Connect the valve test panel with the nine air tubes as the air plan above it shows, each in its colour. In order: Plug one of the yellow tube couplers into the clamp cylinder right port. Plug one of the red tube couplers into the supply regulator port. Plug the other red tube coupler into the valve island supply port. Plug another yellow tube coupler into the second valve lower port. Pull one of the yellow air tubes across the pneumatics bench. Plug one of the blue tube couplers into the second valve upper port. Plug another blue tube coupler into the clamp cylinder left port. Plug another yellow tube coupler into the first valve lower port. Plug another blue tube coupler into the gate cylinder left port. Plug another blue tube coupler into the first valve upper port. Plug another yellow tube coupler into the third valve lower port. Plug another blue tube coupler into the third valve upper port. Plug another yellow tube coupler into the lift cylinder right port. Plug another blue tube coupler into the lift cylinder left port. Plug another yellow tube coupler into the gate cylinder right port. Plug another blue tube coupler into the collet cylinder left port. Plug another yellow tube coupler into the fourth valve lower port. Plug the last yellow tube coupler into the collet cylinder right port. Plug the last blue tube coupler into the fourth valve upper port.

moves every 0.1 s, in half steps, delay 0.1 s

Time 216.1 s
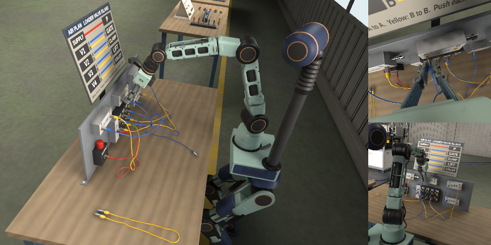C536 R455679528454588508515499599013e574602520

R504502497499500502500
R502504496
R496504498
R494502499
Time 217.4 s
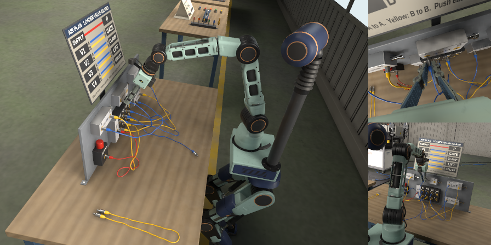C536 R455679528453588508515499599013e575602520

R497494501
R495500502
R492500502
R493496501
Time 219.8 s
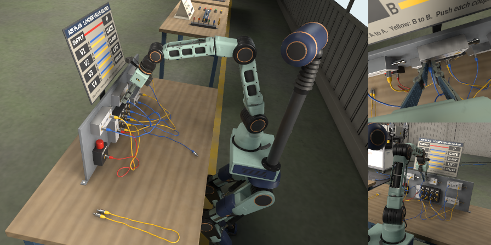C536 R451678529453588508515499599013e571603520

hold
hold
R504500497500500500514
hold
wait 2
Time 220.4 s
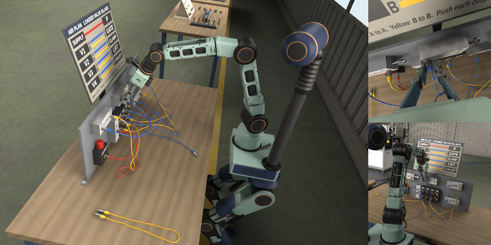C536 R452678528453588508515499599025e572603519

R512486499
R534462496
R558444481
R575438461
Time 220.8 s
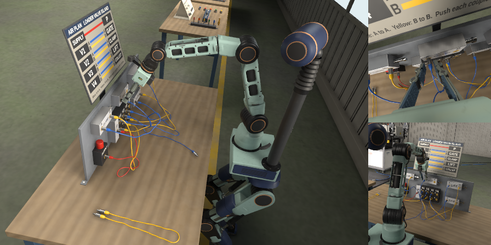C536 R455675528453588508515499599027e576601520

R581446434500502500507
R578464413
R571484397501504498500
R562498388
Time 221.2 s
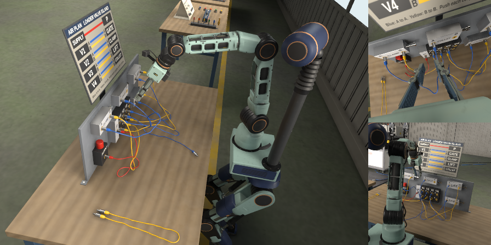C536 R472664515452587508516499599034e592597521

R549512383498504499500
R535524380498504499500
R519538379
R502548381500502500500
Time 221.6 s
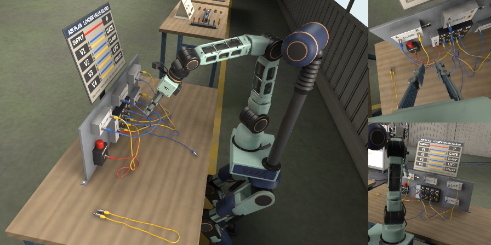C536 R483665490452587510519499598034e596597520

R492556383500504500500
R486560386
R482562386499502502500
R478562388499502502500
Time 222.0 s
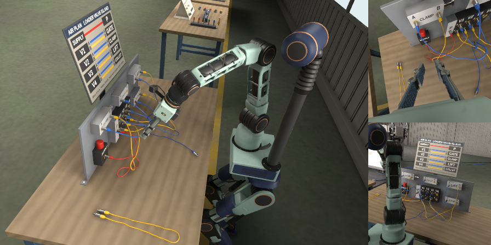C536 R482677464453587512522499598034e584600509

R472560392499502502500
R461560395497502501500
R450558398497502501500
R439556402499502502500
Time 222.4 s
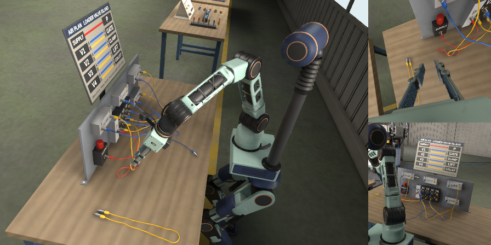C536 R476691440453587513524499597034e569610493

R431554409499502502500
R424554417
R426560426498502504500
R436572434
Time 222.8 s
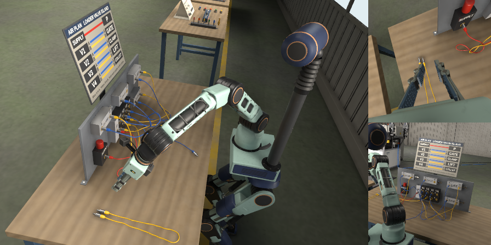C536 R462703420454587514527498596034e553630475

R451578451498500504500
R472576476
R488560493
R496530500499500502500
